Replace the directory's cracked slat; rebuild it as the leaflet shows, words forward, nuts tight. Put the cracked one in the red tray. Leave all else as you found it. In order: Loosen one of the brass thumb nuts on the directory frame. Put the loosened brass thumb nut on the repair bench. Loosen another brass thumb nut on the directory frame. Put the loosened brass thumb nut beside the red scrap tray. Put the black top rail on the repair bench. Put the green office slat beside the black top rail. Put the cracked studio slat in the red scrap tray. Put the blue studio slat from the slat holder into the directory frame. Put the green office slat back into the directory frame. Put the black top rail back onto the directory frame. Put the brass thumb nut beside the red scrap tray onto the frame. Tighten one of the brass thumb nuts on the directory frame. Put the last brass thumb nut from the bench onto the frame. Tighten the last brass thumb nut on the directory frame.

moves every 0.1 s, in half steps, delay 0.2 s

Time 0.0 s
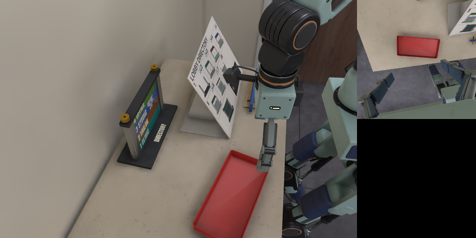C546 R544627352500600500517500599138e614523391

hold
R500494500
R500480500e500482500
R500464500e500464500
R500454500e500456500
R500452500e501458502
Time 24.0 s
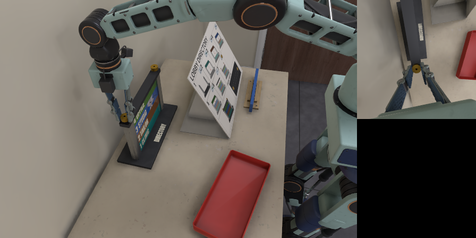C546 R455646399500600500600500494025e538557379

R500500500500386500500
R500500500500386500500
R501500502499384498500
R501500502499386498500
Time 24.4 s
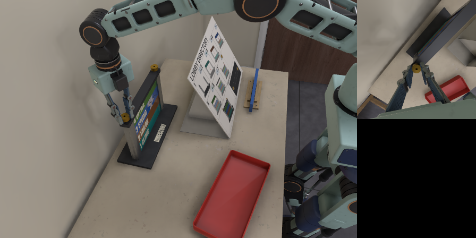C546 R455646399500600500569500573025e539555383

R501500502500386500500
R501500502500386500500
R501500502500384500500
R501500502500384500500e501500513
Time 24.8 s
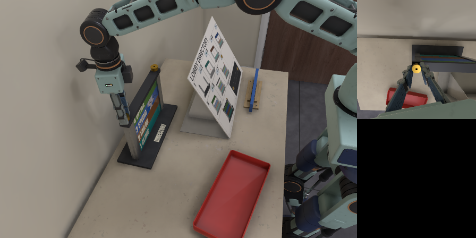C546 R455646399500600500489500599025e539554388

R501500502500386500500
R501500502500390500500
R501500502500410500500
R501500502500436500512
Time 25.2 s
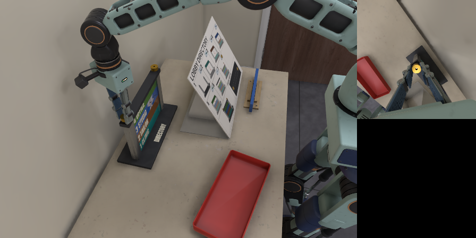C546 R455646399500600500416500555025e540554392

R499500503500466500500
R499500503500488500500
hold
R501500497500504500500
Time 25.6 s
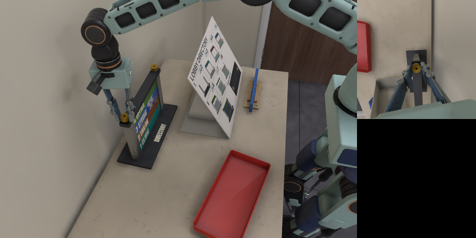C546 R455646399500600500400500507033e540554395

R501500497500526500500
R500500500500550500500
R500500500500580500500
R500500500500602500500
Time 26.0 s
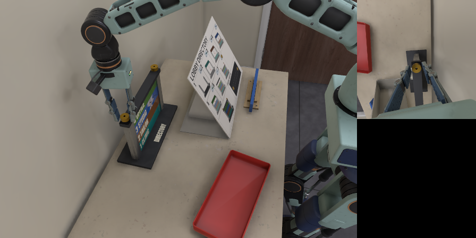C546 R455646399500600500401500514037e540554395

R499500498500612500500
R500500500500614500500
R500500500500612500500
R500500500500614500500
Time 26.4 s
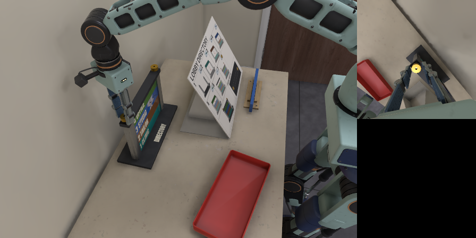C546 R455646399500600500435500576037e540554391

R500502500500614500500
R500502500500614500500
R500500500500614500500
R500500500500614500500
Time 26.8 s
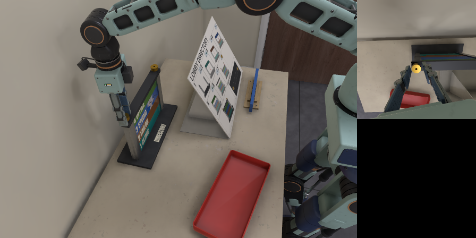C546 R455646399500600500516500599037e539554386

R500502500500616500500
R500502500500614500500
R500500500500614500500
R500500500500614500500
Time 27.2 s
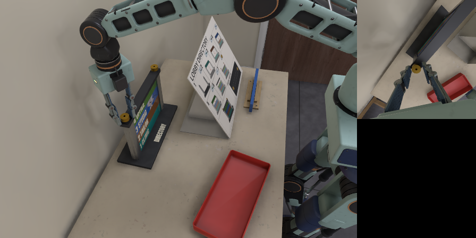C546 R455647399500600500586500551037e539556382

R500500500500614500500
R500500500500610500500
R500500500500592500500
R500500500500566500463e499508482
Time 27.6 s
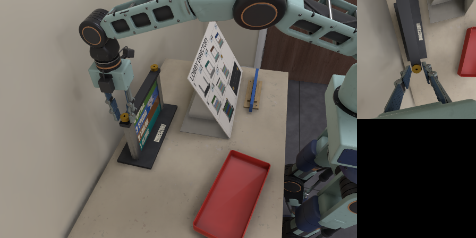C546 R455647399500600500594500467037e538557378

R500500500500534500500
hold
hold
hold
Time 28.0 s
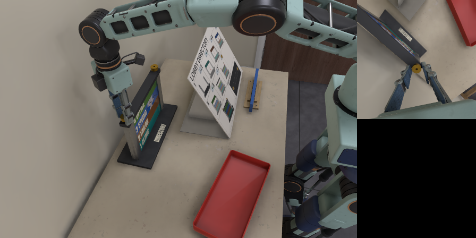C546 R455647399500600500566500425030e538559375

hold
R501500502500496500500
R501500502500476500500
R501500502500450500500
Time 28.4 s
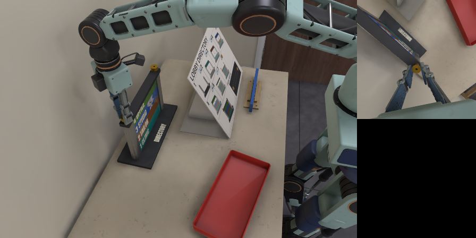C546 R455647399500600500566500425025e538559375

R501500502500420500500
R501500502500396500500
R501500502500386500500
R501500502500386500500
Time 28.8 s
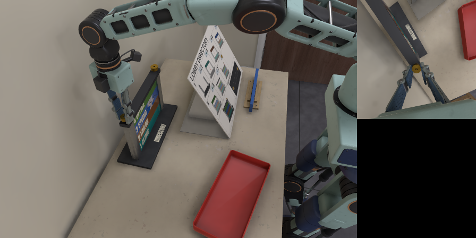C546 R455647399500600500589500454025e538558377

R501500502500384500500
R501498502500384500500
R501498502500386500500
R501498502500384500500
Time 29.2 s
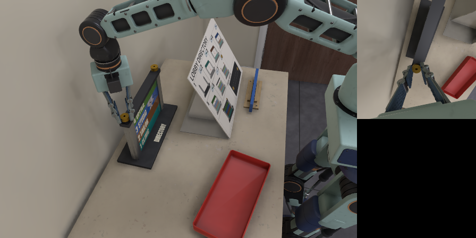C546 R455647399500600500592500538025e538556381

R501498502500382500500
R501498502500384500500
R499498503500386500500
R499498503500386500500
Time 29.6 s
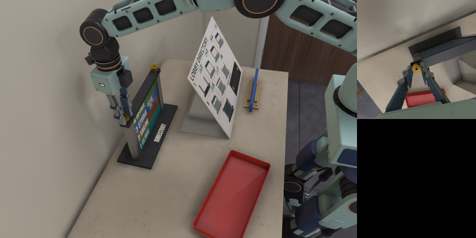C546 R455647399500600500529500596025e539555386

R499498503500386500500e502498515
R500496500500386500500
R500496500500384500500
R501496502500388500500
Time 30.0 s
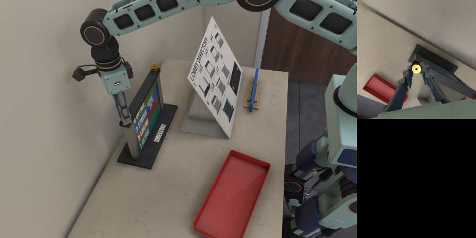C546 R455647399500600500446500584025e539554390

R500498500500408500500
R498500501500434500500
R500500500500466500500
hold
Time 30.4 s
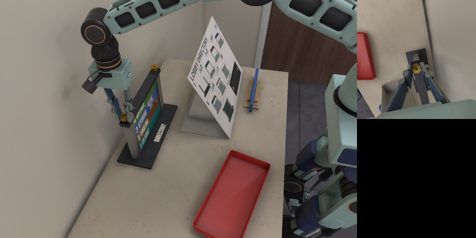C546 R455646399500600500402500518025e540554395

hold
R500480500500502500500
R501462497500506500500
R500458484500512500500
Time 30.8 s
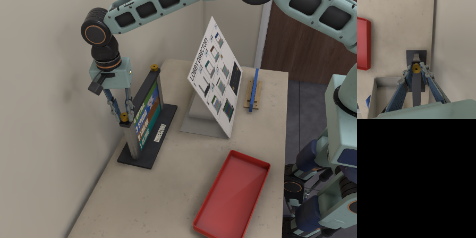C546 R455646399500600500400500503025e540554395

R502468467500522500500
R506492444499540498500
R508516427499554498500
R507546423500566500500
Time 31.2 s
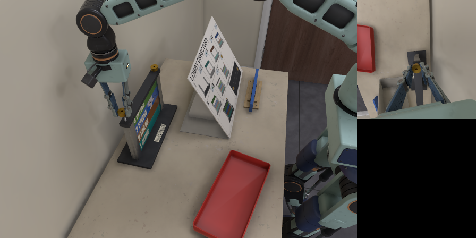C546 R455638396500600500401500513025e541551393

R506568433500572500500
R506584449500574500500
R504592461500576500500
R503598473500576500500
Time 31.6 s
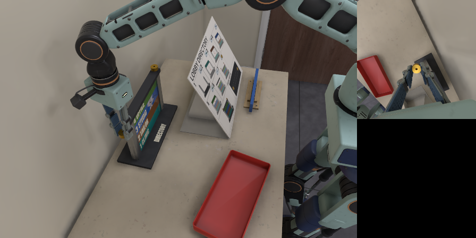C546 R457647380500600500418500558025e540552384

R503600480501574502500
R502600487501568502500
R502598492499556503500
R502596495498534501500
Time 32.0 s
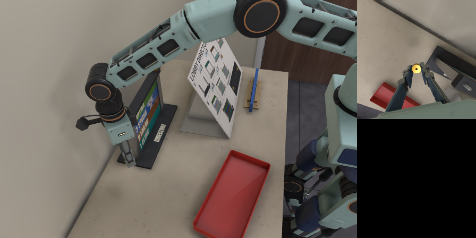C546 R457669373501600500463500593025e536562376

R501592497500516500500
R499570498
R500548500
R500532500
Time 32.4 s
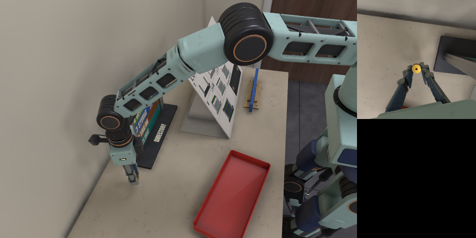C546 R457690372501600500491500600025e532575374

R501524502
R500512500
hold
R500508500500500500500
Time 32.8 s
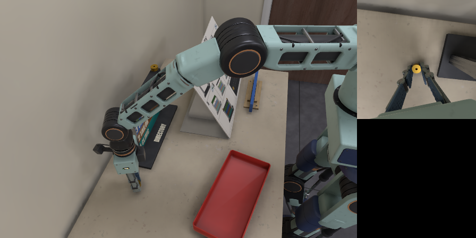C546 R457698372500600500491500600025e531581374

hold
R500500500
hold
hold
hold
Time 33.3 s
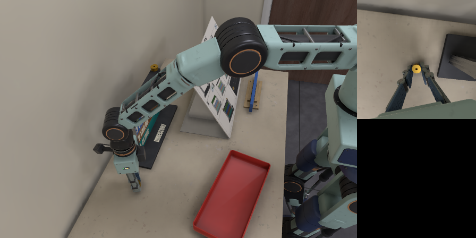C546 R457698372500600500491500600025e531580374

R500502500500500500517
hold
hold
hold
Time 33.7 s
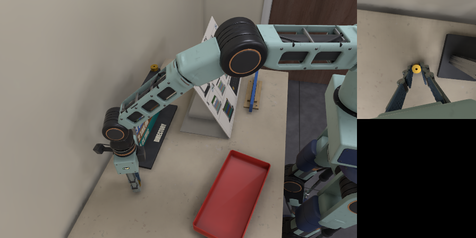C546 R457698372500600500491500600027e531580374

hold
hold
R500484500
R500464500
R500442500500502500500
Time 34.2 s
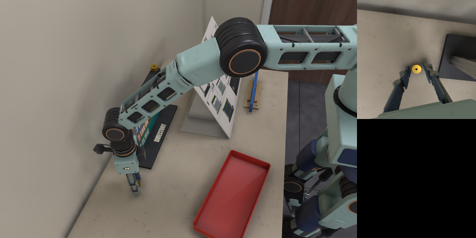C546 R457698372500600500491500600042e531581374

R504428503500506500500
R507412508500516500500
R510402515499528498500
R514398524499542498500
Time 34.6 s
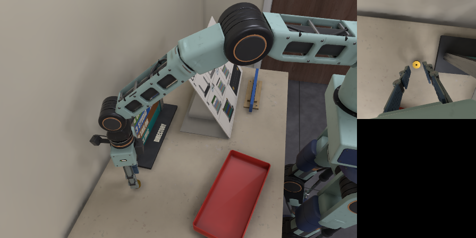C546 R458687372499600500493500600042e533571374

R518404533501552497500
R522408540502558499500
R525414550500562500500
R528422562499562498500
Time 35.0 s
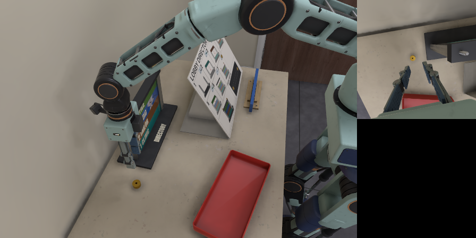C546 R461665377500600500523500597042e539556375

R526430572499560498500
R523438583501560497500
R519446588501560497503
R516456594502562499500
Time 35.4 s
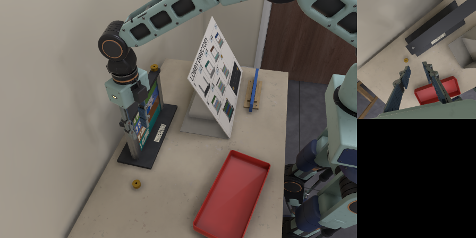C546 R467647390499600500565501576042e547543377

R511464599500562500500
R507474599500560500500
R504478603502562499500
R504484603502560499500
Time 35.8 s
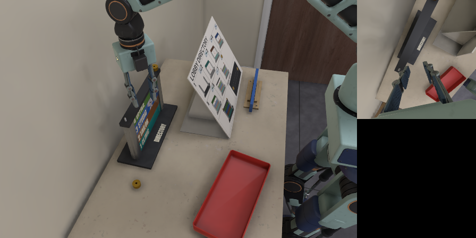C546 R471637411500600500592500538045e549539384

R501488605500558500500
R502494606500554500500
R504498605500546500500
R505500600501532502500
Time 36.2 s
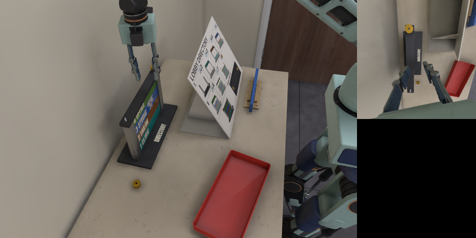C546 R472633433500600500600500493045e547543393

R507502590501520502500
R506506565
R506510544
R503506521
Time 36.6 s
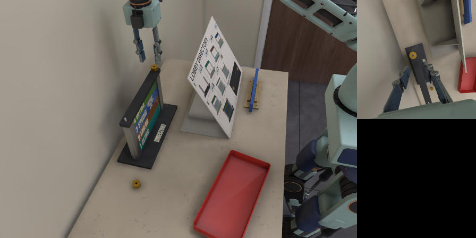C546 R473633455500600500594500467045e544550405

hold
hold
hold
hold
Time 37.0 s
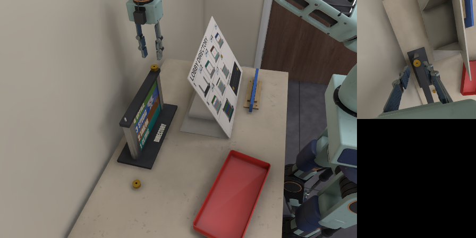C546 R474634461500600500594500466045e543553409

hold
hold
R500514500500502500497
R502528499e491510491
R502538499500500500496
